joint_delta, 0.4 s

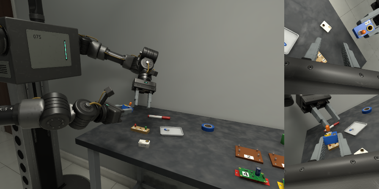R joints 51 31 -65 93 -29 16 -119, 557 6 980, 14 97 -19, 97 -17 -16, 29. L joints 63 34 -56 98 -72 -10 -84, 578 114 973, 22 -58 -78, -74 -62 25, 50. Torso joints 768. Camera 920 -537 1206, -45 86 -24, 88 47 1

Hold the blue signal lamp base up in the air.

R411528526685598201531471 L645461315462459513689500 T497
